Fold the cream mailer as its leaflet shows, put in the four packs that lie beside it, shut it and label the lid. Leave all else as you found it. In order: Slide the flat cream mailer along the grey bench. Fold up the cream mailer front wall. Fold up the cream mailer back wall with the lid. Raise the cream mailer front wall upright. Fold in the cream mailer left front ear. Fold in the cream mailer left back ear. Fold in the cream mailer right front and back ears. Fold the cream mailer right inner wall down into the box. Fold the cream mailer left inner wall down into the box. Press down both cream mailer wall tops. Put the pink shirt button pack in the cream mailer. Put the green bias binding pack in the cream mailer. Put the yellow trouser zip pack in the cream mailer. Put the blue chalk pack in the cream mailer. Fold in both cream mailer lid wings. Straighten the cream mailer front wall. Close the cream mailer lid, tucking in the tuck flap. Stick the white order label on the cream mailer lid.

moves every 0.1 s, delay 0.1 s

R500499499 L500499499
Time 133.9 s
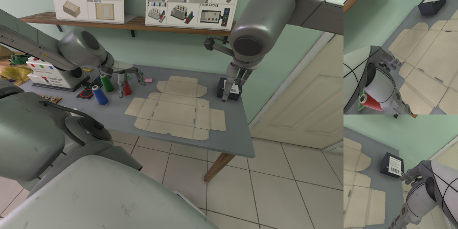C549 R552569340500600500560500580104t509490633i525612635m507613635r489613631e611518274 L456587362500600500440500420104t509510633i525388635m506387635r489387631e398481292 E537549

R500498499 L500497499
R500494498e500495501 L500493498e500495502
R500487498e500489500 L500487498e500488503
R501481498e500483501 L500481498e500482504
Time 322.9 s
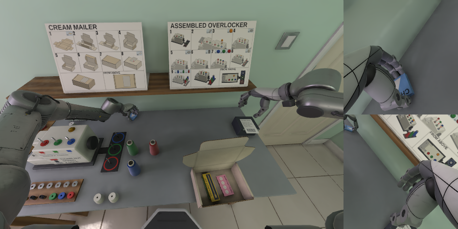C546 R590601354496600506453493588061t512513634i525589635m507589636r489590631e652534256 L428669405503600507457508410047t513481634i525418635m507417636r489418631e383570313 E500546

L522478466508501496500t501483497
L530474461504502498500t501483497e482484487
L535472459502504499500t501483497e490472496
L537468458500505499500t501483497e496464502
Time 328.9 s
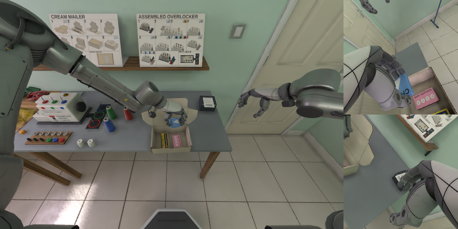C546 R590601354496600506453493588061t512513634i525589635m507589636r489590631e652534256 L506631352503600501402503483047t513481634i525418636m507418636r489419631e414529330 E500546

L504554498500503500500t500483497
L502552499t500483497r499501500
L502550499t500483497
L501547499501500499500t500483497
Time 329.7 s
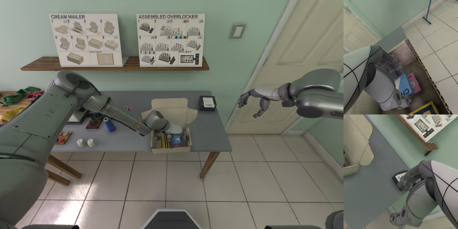C546 R590601354496600506453493588061t512513634i525589635m507589636r489590631e652534256 L508666352503600500401503487047t513481634i525418636m507418636r488419631e417561332 E500546

Lt500483497
Lt500483497
Lt500483497
L499499499t500483497
L498499499t500483497
Lt500483497
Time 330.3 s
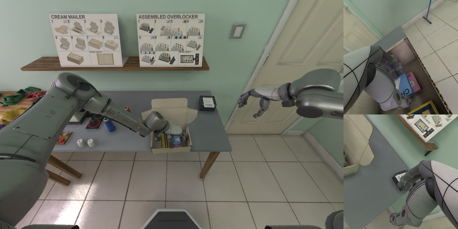C546 R590601354496600506453493588061t512513634i525589635m507589636r489590631e652534256 L508667352504600501401504487047t513481634i525418636m507418636r488418631e417562332 E500546

Lt500483497
Lt500483497
Lt499483497
L499499498t499483497
Rt501504500i500496500m500496500r500496500 Lt500491498i500505499m500503499
Rt501507500i500493500m500493500r500493500 Lt500499500i500501500m500501500r500500501
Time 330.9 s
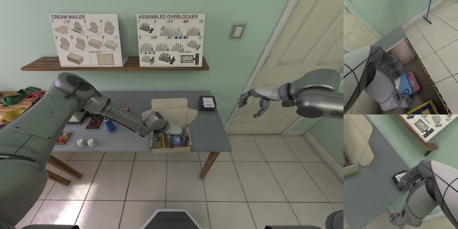C546 R590601354496600506453493588060t512513634i525589635m507589636r489589631e652534256 L508667352504600501401504487047t513481634i525418636m507418636r488418631e416562332 E500546

Rt502510500i500490500m500490499r500490500 L499500499t500501500i500499500m500499500r500499500
Rt502511500i500489500m500489499r500489500 Li500499500
Rt500504500i500498500m500499500r500495500 Lt500500499i500499500m500498500r500499499
Rt501516497i499492498m499496499r500496500 Lt500501500i500498500r500498500
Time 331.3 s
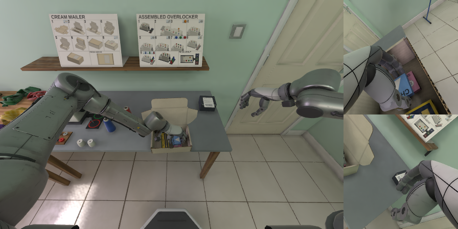C546 R590601354496600506453493588037t514525634i525577635m507577635r489577631e652534256 L507667352504600501401504487051t513483634i525416636m507416636r488417631e416562332 E500546

Rt500499500i500498500m500499500 Lt500503500i500496500m500497500r500496500
Rt500500501m500496501 Li500497500
Rt500505499i500497500m500498500 Lt500501500
Rt502523494i499488497m500494498
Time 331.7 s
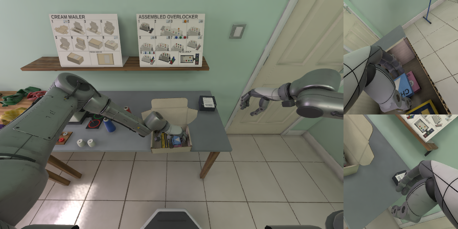C546 R590601354496600506453493588031t515528634i525574635m507575635r489575631e652534256 L508667352504600500401504487056t513486634i525413636m507413636r488413631e416562332 E500546

Rt500501500i500500501m500499500 L499492499t500499500
Rt498491502i501505501 L499481499
L498471499
L498468499
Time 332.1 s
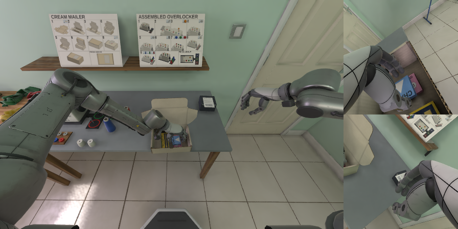C546 R590601354496600506453493588027t515531633i525573635m507574635r489575631e652534256 L507662352504600501401504487056t513485634i525413636m507413636r488413631e416559332 E500546

L497469499
L496472499
R492501503499501502500 L490472498498494496500t501496500i500504500m500504500r500503500
R481506511496504507500 L479470497494484489500t501493500i500507500m500508500r500507500
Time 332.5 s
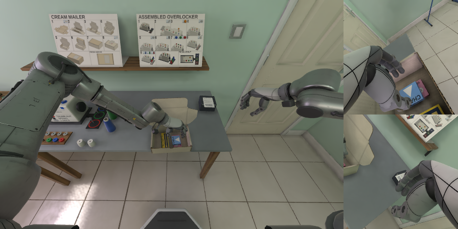C546 R590601354496600506453493588031t515527634i525575635m507574635r489575631e652534256 L506650351504600501401504486055t513485634i525413636m507413636r488413631e414547332 E500546

R469510519493506511500 L466465496491475483500t502490500i500510500m500510500r500510500
R462512524492507513500 L455460496491470480500t501496500i500506500m500506500r500505500
R459513525492507514500 L450455497492469481500t501497500i500506500m500505500r500505500e421526443
R460515524492508514500 L449454499493471483500t500497500e434516441
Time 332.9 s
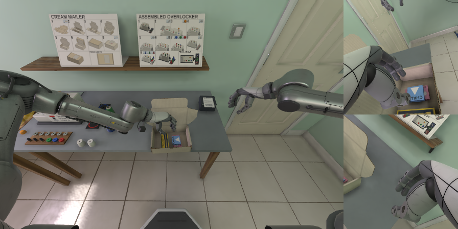C546 R577606362480598496462496592032t515527634i525575635m507574635r489575631e651544268 L493634350528596495416522451038t514477634i525423636m507423636r488422631e387552319 E500546

R462515524492508514500 L450454502494474486500
R462515524491508515500 L448456507494476489500t500495499i499504499m500502499
R462515525492508515500 L447461516491478491500t500499500i499500500m500500499
R462515525492508514500 L447469527488479493500i500499500
